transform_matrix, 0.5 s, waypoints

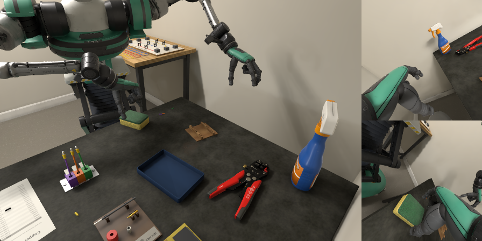R 362 69 61, 24 20 -95, -63 78 0, 57, tips 15 -3 124, 15 96 126, 6 43 74, -10 40 66, -21 39 60. L 465 485 133, 29 -2 -96, -89 -38 -26, 84, tips 15 3 125, 24 -97 125, 6 -96 126, -10 -40 66, -22 -40 59. Base. Camera 1059 -67 457, -76 36 -54, 43 90 0
right matrix: -0.737 -0.632 0.240 0.362 -0.600 0.775 0.196 0.069 -0.310 0.001 -0.951 0.061; gripper: 0.057; thumb: 0.015 -0.003 0.124; index: 0.015 0.096 0.126; middle: 0.006 0.043 0.074; ring: -0.010 0.040 0.066; little: -0.021 0.039 0.060
left matrix: 0.353 -0.889 0.291 0.465 -0.927 -0.375 -0.023 0.485 0.130 -0.261 -0.957 0.133; gripper: 0.084; thumb: 0.015 0.003 0.125; index: 0.024 -0.097 0.125; middle: 0.006 -0.096 0.126; ring: -0.010 -0.040 0.066; little: -0.022 -0.040 0.059
base: 0.000 0.000 0.000

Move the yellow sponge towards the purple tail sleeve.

right matrix: -0.738 -0.631 0.240 0.362 -0.599 0.776 0.197 0.069 -0.310 0.002 -0.951 0.025; gripper: 0.052; thumb: 0.015 0.002 0.125; index: 0.015 0.094 0.126; little: -0.021 0.039 0.059
left matrix: 0.353 -0.889 0.291 0.466 -0.927 -0.375 -0.023 0.485 0.130 -0.261 -0.957 0.133; gripper: 0.085; middle: 0.006 -0.097 0.126; little: -0.022 -0.040 0.060
